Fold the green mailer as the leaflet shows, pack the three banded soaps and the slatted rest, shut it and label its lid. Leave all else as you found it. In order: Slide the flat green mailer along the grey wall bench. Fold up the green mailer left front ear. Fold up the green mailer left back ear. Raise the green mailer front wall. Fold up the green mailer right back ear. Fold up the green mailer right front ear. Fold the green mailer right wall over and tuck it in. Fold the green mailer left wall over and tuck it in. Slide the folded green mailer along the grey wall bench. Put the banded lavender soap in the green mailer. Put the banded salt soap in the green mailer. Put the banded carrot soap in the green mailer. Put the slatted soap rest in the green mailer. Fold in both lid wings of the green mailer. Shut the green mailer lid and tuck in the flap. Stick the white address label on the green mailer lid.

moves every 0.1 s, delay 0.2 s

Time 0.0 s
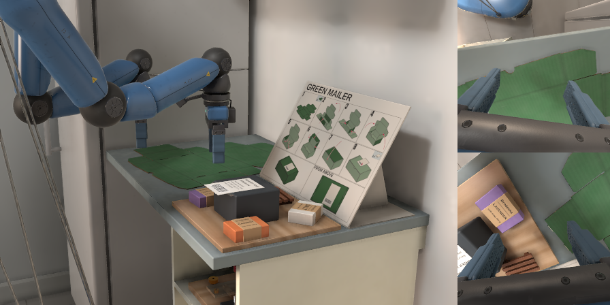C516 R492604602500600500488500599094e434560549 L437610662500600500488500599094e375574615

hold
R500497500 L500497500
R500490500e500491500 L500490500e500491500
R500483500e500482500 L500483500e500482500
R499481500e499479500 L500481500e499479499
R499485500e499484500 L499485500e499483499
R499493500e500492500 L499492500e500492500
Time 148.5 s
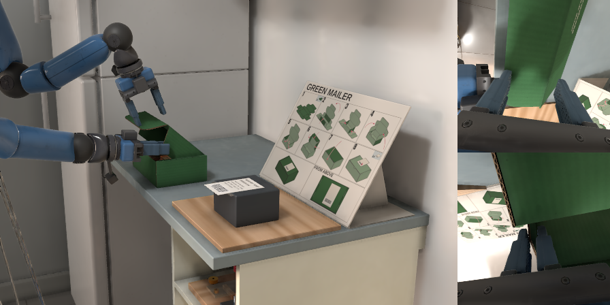C516 R459604626591510541459498591014e368566540 L447587636531594514585466541064e356562642

R482499480
R499500480501499498500
R517502490502499493500
R528503503502498490500
R532503512501498493500
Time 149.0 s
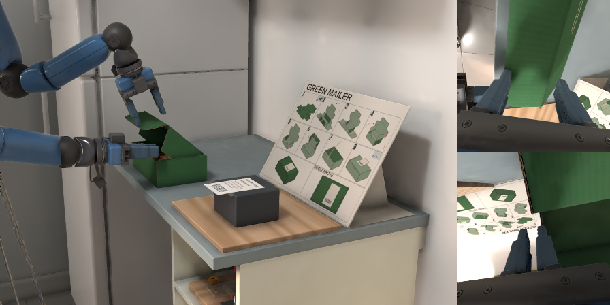C516 R454604617591508542458498591014e363564532 L447587636531594515585465540064e356562642

R531503514
R524504512
R515508509500500500500
R506511505
R501511501
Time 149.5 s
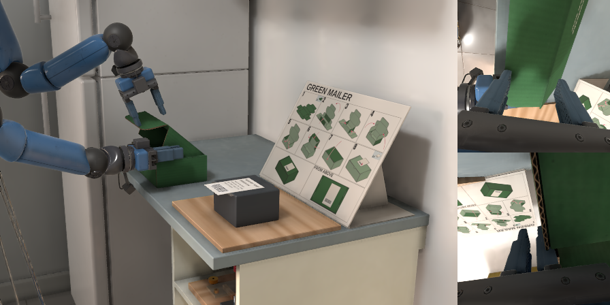C516 R469607623590499544456500590014e370566545 L447587636531594514585466541064e356562642

R500510500
hold
hold
hold
L507512503498499504500
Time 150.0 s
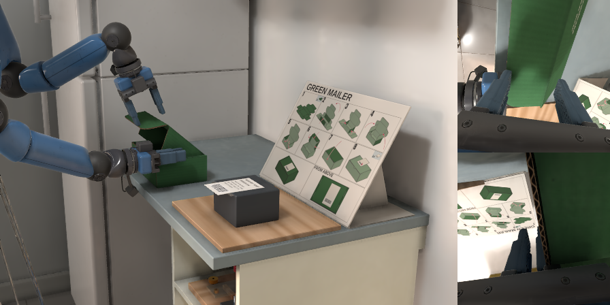C516 R470608624590499544456499590014e372566549 L447587636532594515585465540064e356561642

L511522506497498507500
L513522506500499501500
L512518506503500494500
L511518506
L512519506
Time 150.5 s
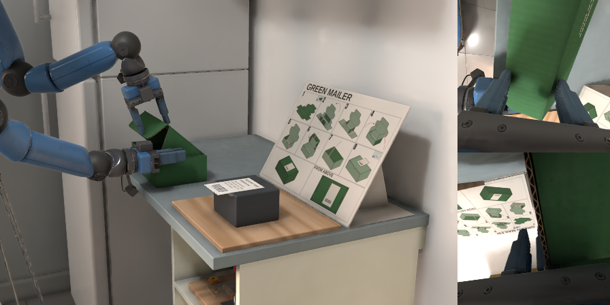C516 R470608624590499544456499590014e372566548 L450594638528595514585468542065e359561642

L513518507500500501500
L512517506499500503500
L508511504
L504505502
L503503502499500500497
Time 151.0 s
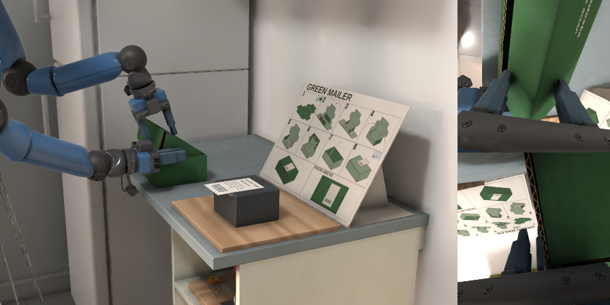C516 R470608624590499544456499590014e372566549 L454602640528595514585468542065e360560643

L503503502499500500496
L503503502500500500509
hold
hold
hold
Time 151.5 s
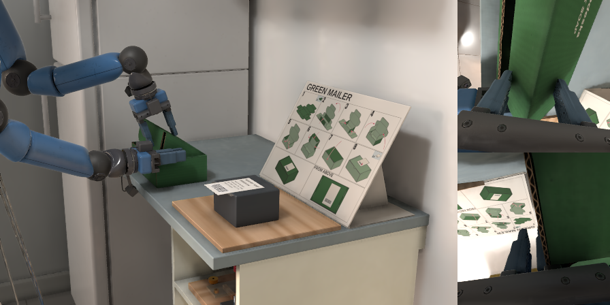C516 R470608624590499544456499590014e372566549 L455603640529595514585468542062e360560643

hold
hold
L504506502
L505510503500501501500
L503512502500501500500
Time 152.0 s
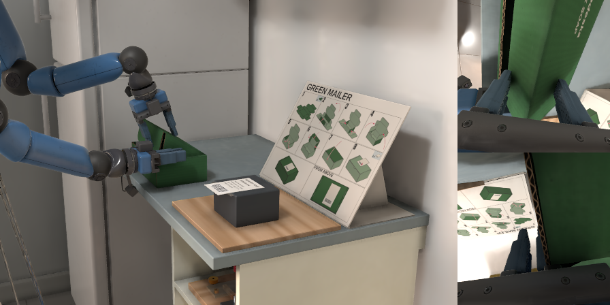C516 R470608624590499544456499590014e372566548 L455603640529595514585468542064e360560643

L501512501501500499500
L499512500
L498512500499500502503
L497512499497500505500
L496512499496500508505
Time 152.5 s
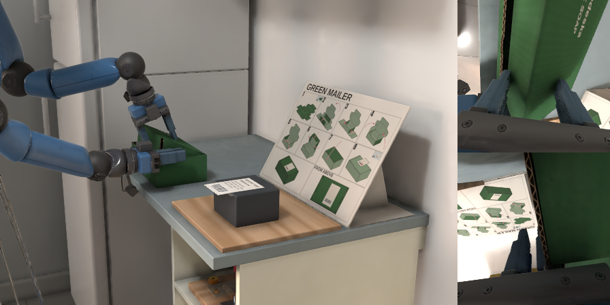C516 R470608624590499544456499590014e373566549 L454606640531594515585465541066e358561643

L495512498495500509500
L495511498495500510507
L495511498496500510500
L496512498496500509500
L497514499497500506500
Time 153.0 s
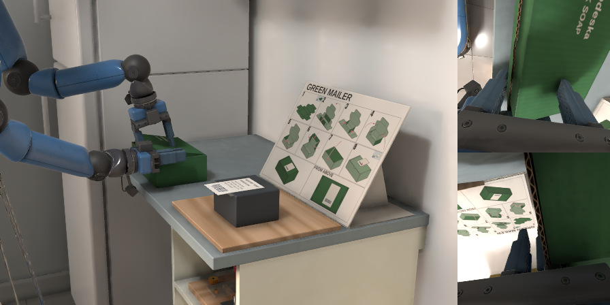C516 R470608624590499544456499590014e372566549 L451610639519598509588478542073e361560643

L498514499498500504500
L498510500
hold
hold
R500500500 L499491500500500502460
R501490496499500499512 L500477501500500501460
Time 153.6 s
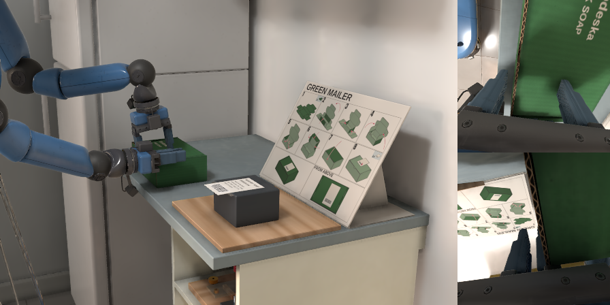C516 R470608624590499544456499590014e372566548 L450614638514599506589485543074e363559644

R506481478500500500500 L508468508501500498460
R510479458500501503500 L514468515502500496460
R511495446502503513500 L522469524502500495460
R512514442506506522500 L527473530503500495460
R512523443511507528500 L519484521502500497460
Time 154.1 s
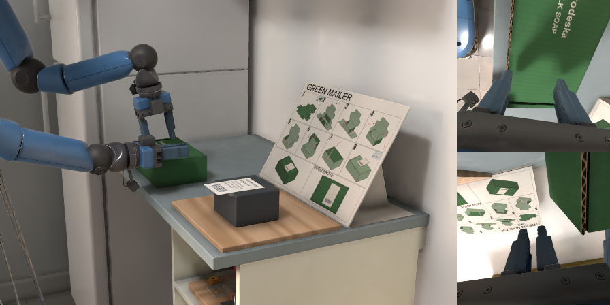C516 R473602615590502543457498590014e365566543 L454602642517598508589482542054e365558644

R511525445515506531500
R508522447518505530500 L501501501
R504518451522503529500
R503510457526501526500
R503504462528498523500
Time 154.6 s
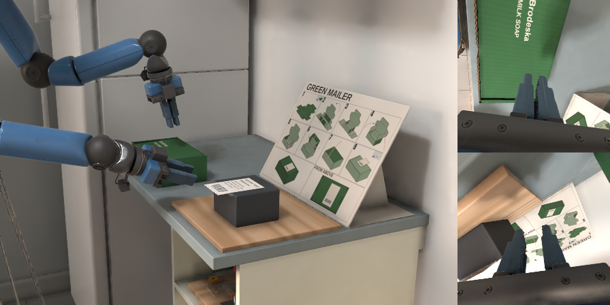C516 R479612584583539540476459588026e355564547 L461595650521597510588477542001e371555646

R503497467530493520500
R502490470531490517500 L501500500
R502483469533487515500
R502480468532485513500
R508489471524488508500
